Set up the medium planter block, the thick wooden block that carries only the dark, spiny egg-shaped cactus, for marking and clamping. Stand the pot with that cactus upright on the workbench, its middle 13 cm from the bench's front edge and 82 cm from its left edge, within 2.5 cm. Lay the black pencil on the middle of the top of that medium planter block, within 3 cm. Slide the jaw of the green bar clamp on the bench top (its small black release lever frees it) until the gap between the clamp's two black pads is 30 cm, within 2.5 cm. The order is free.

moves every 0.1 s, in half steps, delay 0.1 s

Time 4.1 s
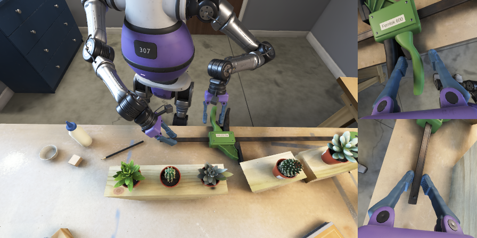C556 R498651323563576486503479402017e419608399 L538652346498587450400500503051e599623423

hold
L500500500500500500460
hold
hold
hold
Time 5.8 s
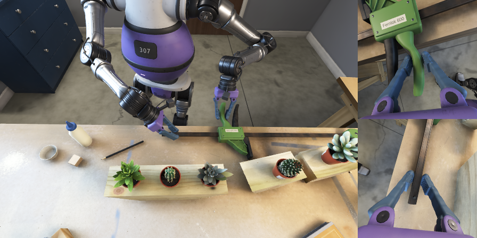C556 R499651329564575486502480402017e414613400 L550652351497586450400499503020e603620438

L514500505
hold
hold
L520498505
L537498504
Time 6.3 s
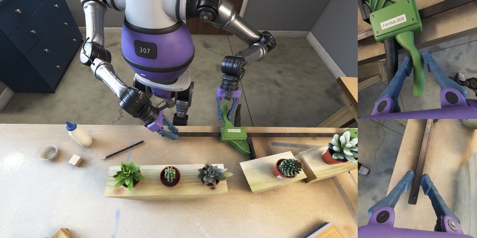C556 R499651329564575486502480402017e414613400 L552652351498586450400499503020e603620440

L549498505
L555498505
L557498505
L560498506
L560498506
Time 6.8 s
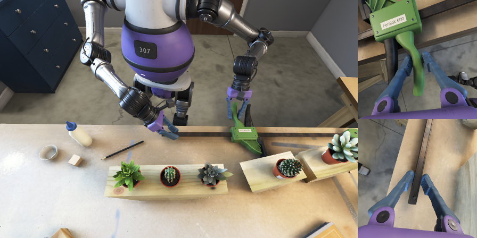C556 R499651329564575487502481402017e414613400 L566652352497586450400499503020e603620449

L558500507
L554500506e494506524
L545498506
L530498504
hold
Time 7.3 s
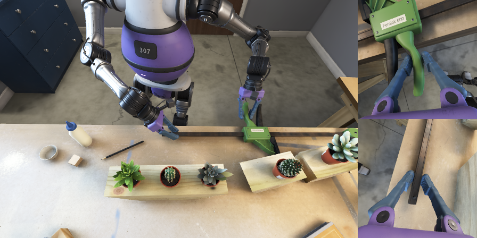C556 R499651329564576487503480402017e414613400 L575652352498586450400499503020e602621454

hold
hold
R495502497497502503532 L505498503501500498530
R500502500 L502498501
R500502500498500501500 L500498500
R502500501
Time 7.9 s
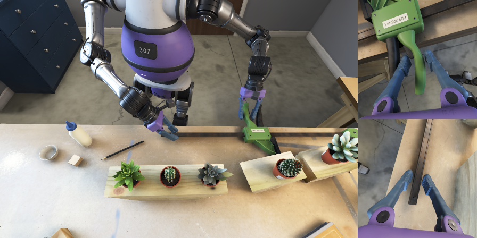C556 R499651329563576485502479402046e414613400 L575652352498586450400499502050e602621454

hold
hold
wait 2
R502482501 L500482500
R499460502500502500500 L501460498
R482440509502506499500e470494496 L501440487
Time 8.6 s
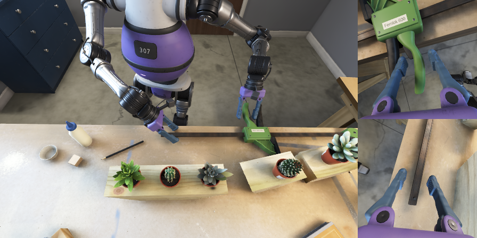C556 R499648329563576485502479402049e413612399 L576649352499587450400500502050e603620452

R461432517502512499500e446502498 L501426473498498499508
R437446528504520499500e419514506 L502430448496494499500
R419466539506526498500e405528518 L504444426496492499515
R412478543508530498500 L505454414496490499500
R413480545508530500500 L505456412496490499522
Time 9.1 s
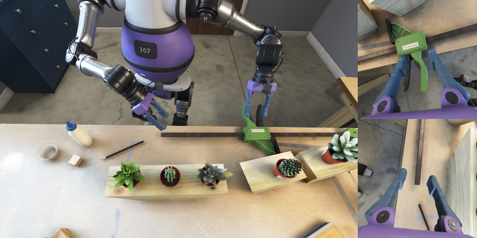C556 R484634337561576476484482403049e391616403 L576632338502585448400500498050e608607434

R413478545508530500500 L506456411494490500500
R412478543508530498500 L506458411494490500507
R410478543508530498500 L505458412494490500500
R410480543510530499500 L505458414494490500509
R410478543510530499500e438506540 L506458415494490500500e470376438
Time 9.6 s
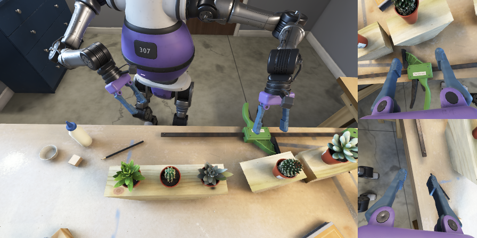C556 R459628349553577464456489411049e369619413 L578620313508583445401501488083e609575414

R410478543508530500500 L506462417494490502500
R412480543508530500500 L502472433494494502500
R412478543508530498500 L500480454496496499500
R413478545508530498500 L500492479
R411478545508530500500 L500498494
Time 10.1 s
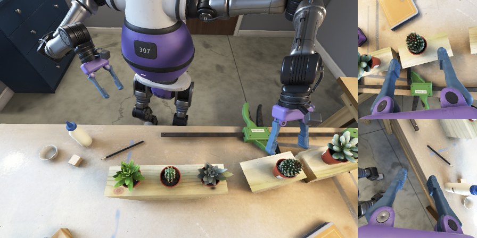C556 R432621363541579455430496429049e352619426 L579611296512581442402500481088e600558402

R412478543508528500500
R418480541508528500500
R434486533506522500500
R454490521504514501500
R475494509
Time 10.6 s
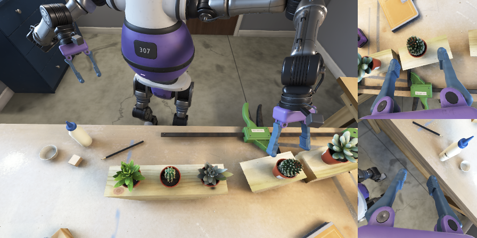C556 R413616373531581451416499445049e340614439 L579611296512581442402500481088e600558402

R492498502502502499500
hold
hold
L503518489
L506536476
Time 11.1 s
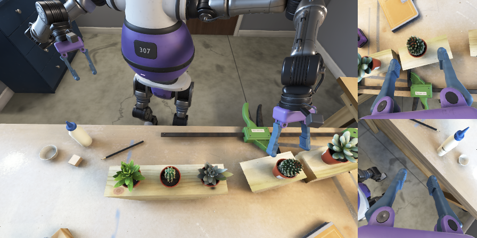C556 R411616374531582451415500447049e340614439 L579612295512580442402500481088e600558401

L506552463
L507558457500500500486
L506550463
L506534476
L503516489
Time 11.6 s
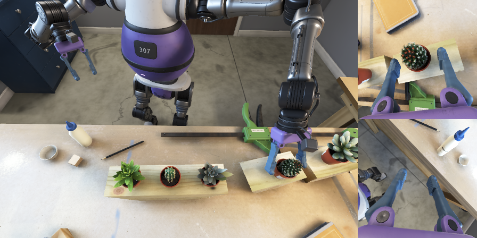C556 R412616373530582451415500447049e340614439 L580625286512581442402500481074e593558391

hold
hold
L500500500500500500477
hold
hold
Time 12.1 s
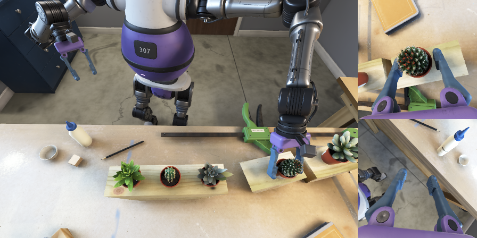C556 R412616374531582451415500447049e340614439 L581627285512581442402500481054e593558391

hold
hold
hold
L499486504
L501470510
L500464515
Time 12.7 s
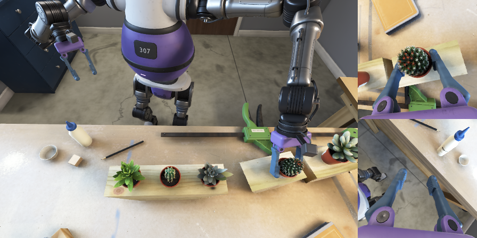C556 R412616373531582452415500447049e340614439 L581623286512581442402500481053e594557393

L500468515
L500482508
hold
L500500500
hold
L499498502
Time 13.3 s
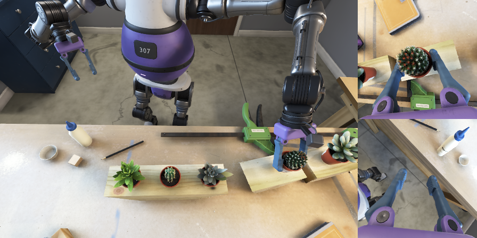C556 R412616374531582452415500447049e340614439 L581619288512581442402500481054e595557395

L493496521
L487494543
L479488572
L472486593500502500500e553558570
L468488602501504502500e554594576
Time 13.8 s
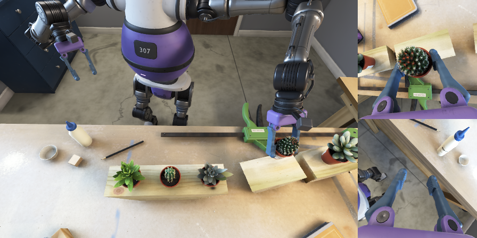C556 R411616374531582452415500447049e340614439 L576617303511580442402500481054e604564407

L469490604501504502500e540622568
L471500604500508500500
L473514603502514499500
R500500500 L480534599502522499500
L487552589502528499500
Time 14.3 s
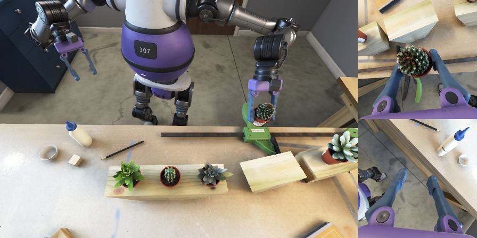C556 R412616373531582452415500447049e340614439 L568619331504580440400500493054e609604426

L478564564502534499500
L463568537502536499500
L435556506502532499500
L413538478502526499500
L412520468500520500500
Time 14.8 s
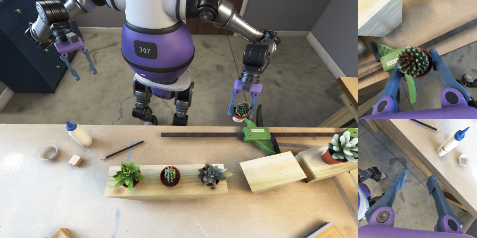C556 R412616374530582451415500447049e340614439 L554634338487581442403500523054e606613432

L423510467500514500500
L433506469501510502500e512400424
L451502474501506502500e502430441
L465500479e487504460
L466500480499504502500e475554470
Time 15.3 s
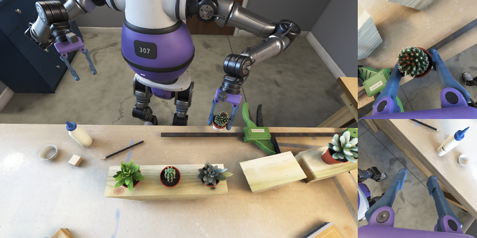C556 R412616374530582451415500447049e340614439 L537636330481581444405500531054e607598415

L466502480500504500500e469566469
L466500480500504500500e464558466
L446500469498506501500e453554451
L422502457500508500500e432556427
L405500449500510500500
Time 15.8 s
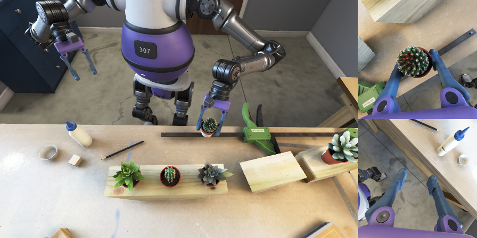C556 R412616374530582451415500447049e340614439 L523636322479581445407500536054e594615402

L401498449498510501500
L405502449498508501500
L414512453500508500500
L437530466500506500500
L466550480
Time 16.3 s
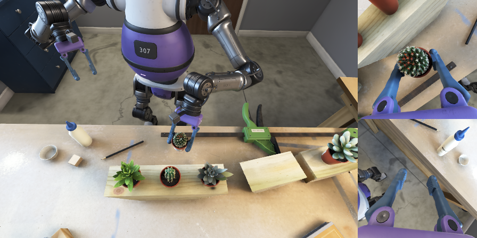C556 R411616373530582451415500447049e340614439 L499640310475581447410500544054e572624385

L487552491499502502500
L498542499
L501524502
L502508499
hold
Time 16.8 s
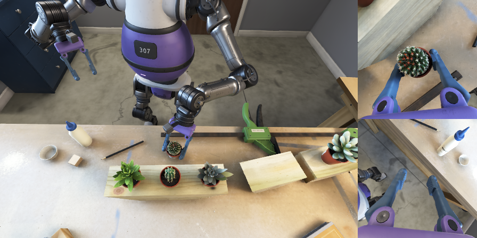C556 R411616374531582451415500447049e340614439 L497649308473580447410500545054e571627387

hold
L500502500500500500526
hold
hold
L500500500
hold
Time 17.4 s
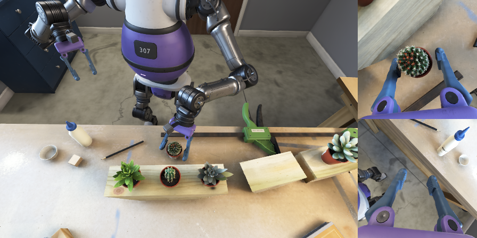C556 R412616374531582451415500447049e340614439 L497649308473580447410500545080e571627387

hold
L505484511e503500503
L513466523
L519450538500504500500
L525436551501510498500
L527432561501516498500
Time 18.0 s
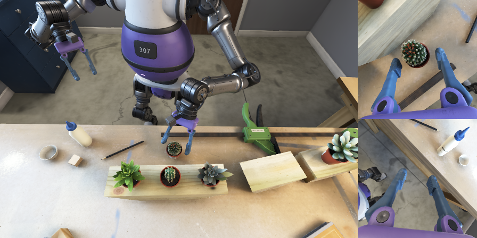C556 R412616374531582452415500447049e340614439 L501638317472581448412500548080e577623389

L522436564501520498487
L491456550503526497500
L456476527505532496472e475500476
L426500502506530498500
L412518483504524499485
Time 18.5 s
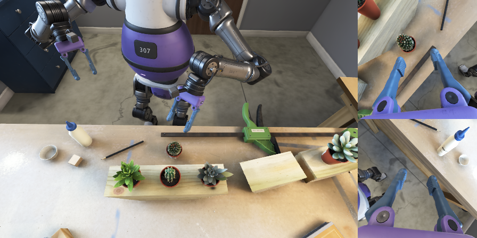C556 R412616374530582451415500447049e340614439 L497628327463582457425501566052e577620386

L408524474501522498500
L406526474501522498484
L406526476502520499500
L408526476500520500486e440484463
L413524476500520500500e464444454
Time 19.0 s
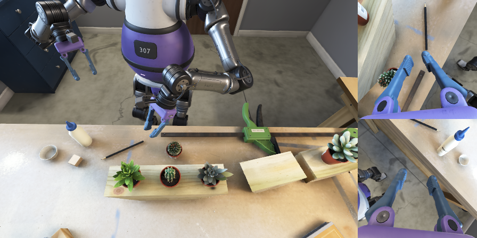C556 R412616374530582451415500447049e340614439 L471635321457584468440500580017e557620374

L419522479502520499493e477408446
L436518480500516500500e483400453
L454514484500510500500e482406464
L476508490e490430478
L495502495
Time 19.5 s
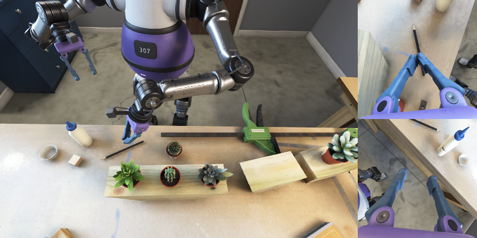C556 R412616374530582451415500447049e340614439 L452640316454585475453500588000e551597363

hold
hold
L500516500
L500532500e501508502
L500544500e501506502
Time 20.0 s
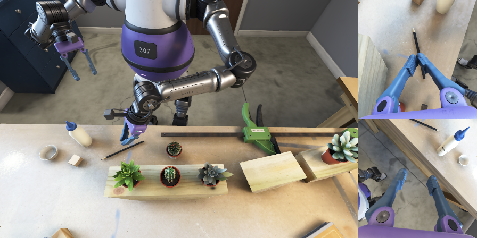C556 R412616374531582451415500447049e340614439 L452643316453585475453500588000e551597363

L500546500e499510502
L500540500e499510502
L501528502e501506502
L500514516
L500504531
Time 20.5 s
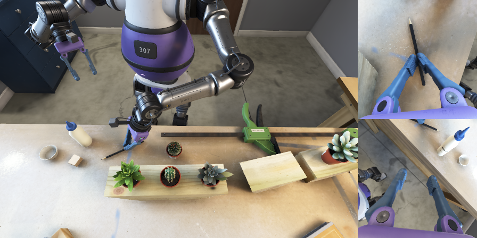C556 R412616374531582451415500447049e340614439 L452652316453585475453500588000e551599364

L500506544
L500506552
L501506556
L501506556
L499508556
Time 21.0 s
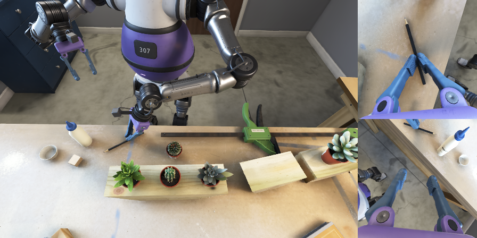C556 R412616374531582451415500447049e340614439 L452652328453584474453501588000e555600365

L501508556
L500508546
L500508531
L501508518
hold
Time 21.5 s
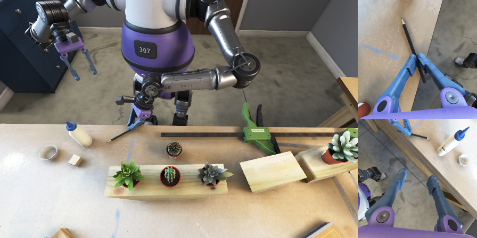C556 R412616374531582451415500447049e340614439 L452652339453584474453501588000e557600366

hold
hold
L502496506499500496520
L506488507496498493500
L510490506492494486500
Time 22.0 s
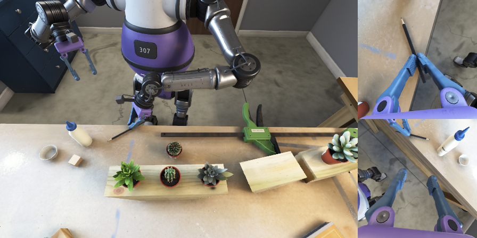C556 R412616374531582451415500447049e340614439 L453651340455585473453502588000e557600366

L515496508486492479500
L517500510483490476500
L519502509480488474500
L519500507480488474500
L517500510482490474500
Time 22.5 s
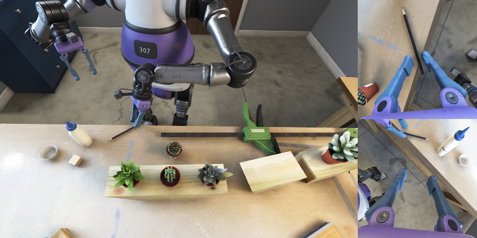C556 R412616374530582451415500447049e340614439 L457651342476587457448526581020e550597363

L517500510482490474500
L517500508483490476500
L514500506486492481500
L510500506490494488500
L505500503494498493500
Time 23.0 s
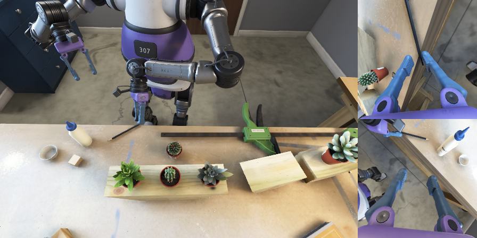C556 R412616374531582451415500447049e340614439 L462651344498582443449548571020e540595361

hold
hold
L499510498
L497518497
L497520497
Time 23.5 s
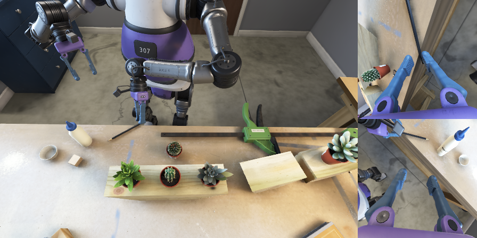C556 R412616374531582451415500447049e340614439 L462653344500581442450550570020e540596361

L498516499
L500510500
hold
hold
L500500500500500500480
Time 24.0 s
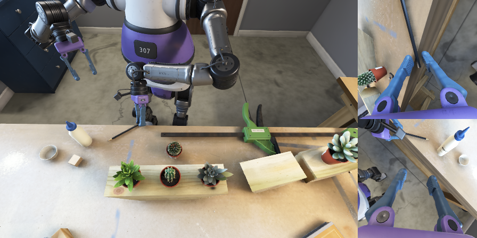C556 R412616374531582451415500447049e340614439 L462655344500581442450550570020e539597361

hold
hold
hold
hold
hold
hold
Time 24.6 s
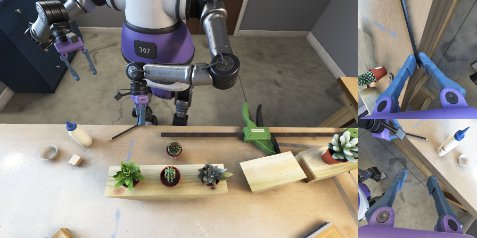C556 R412616374531582451415500447049e340614439 L462655344500581442450550570005e539597361

hold
L500484500
L500466500
L500460500
L500464500
L500478500
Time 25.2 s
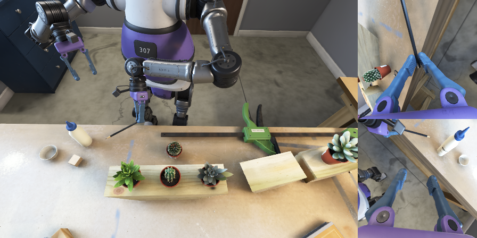C556 R412616374531582451415500447049e340614439 L462648344500581442450550570005e540593361

hold
hold
hold
L516486498500498500500
L536468496500496500500
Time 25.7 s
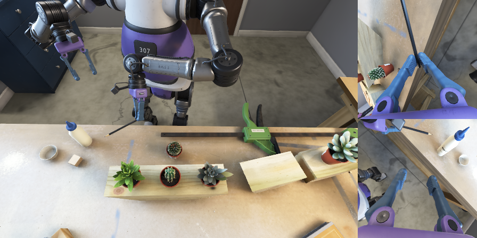C556 R411616374531582452415500447049e340614439 L463645344500581441449550570005e541592360

L557450495500494500500
L573440492502490499500
L585440491502488499500
L595450490500488500500
L601464489500488500500
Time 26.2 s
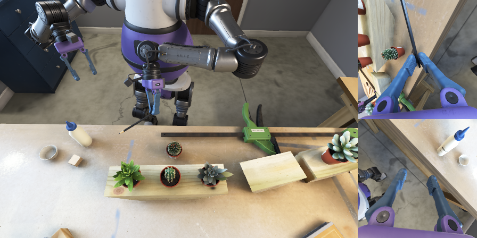C556 R411616374531582451415500447049e340614439 L487629341505581442442550565005e561584365

L603472490499488498500
L605480490499488498500
L605484490500490500500
L607488489500490500500
L607492489499488498500
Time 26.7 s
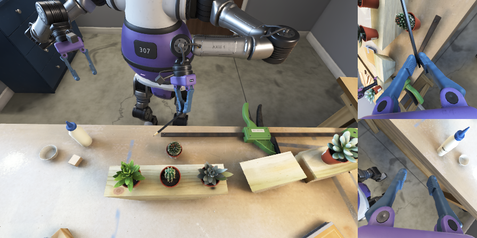C556 R412616374531582452415500447049e340614439 L513625339510581443436550559005e587581381

L605494490499488498500
L607494489500490500500
L607496489500490500500
L606498487500488500500
L606498485500488500500
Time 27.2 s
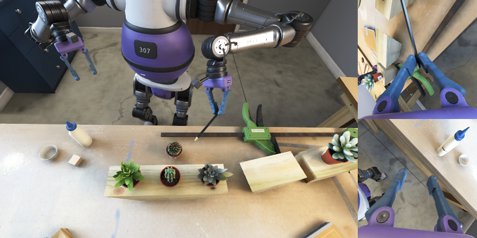C556 R412616374531582451415500447049e340614439 L543623336517581444431550552005e605580404

L607498483500488500500
L606500479499488498500
L603502474499488498500
L599502462500488500500
L590502457500490500500
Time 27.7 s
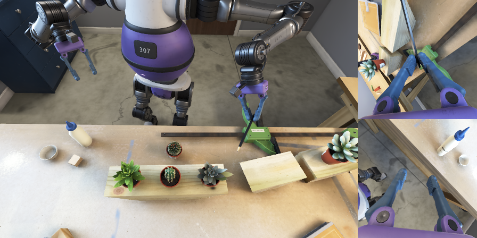C556 R412616374531582451415500447049e340614439 L573623328523581447425550544005e611579420

L557502468500492500500
L521502480
L502502485499498498500
L502502485
L503502487
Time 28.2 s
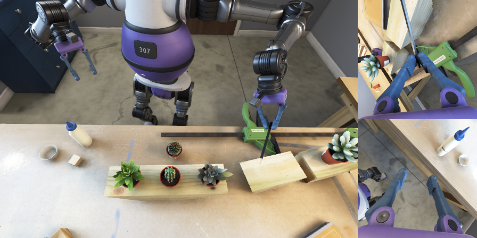C556 R411616374531582451415500447049e340614439 L581624322526581448424550541005e610579418

L503502487498498501500
L503504487
L502506485
L502504485500498500500
L505500486
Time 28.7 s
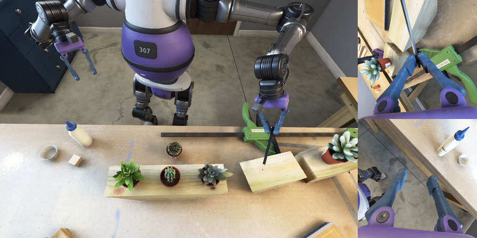C556 R412616374531582451415500447049e340614439 L581625318526581448423550539005e609580415

L506498486e497500490
L506500486500498500500e497500490
L506502486e497500490
Re499500498 L505508472500498500500e491480475
L501520444500496500500e477466448
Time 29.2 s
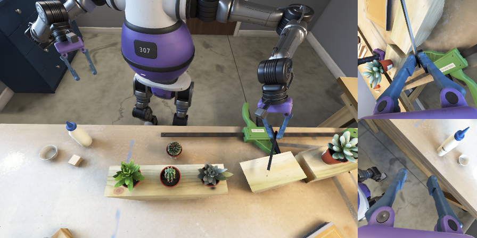C556 R412616374530582451415500447049e340614439 L583626314526582448422550539005e608579412

L505526428500494500500
L508532446499494498500
L505528486
L502518506
hold
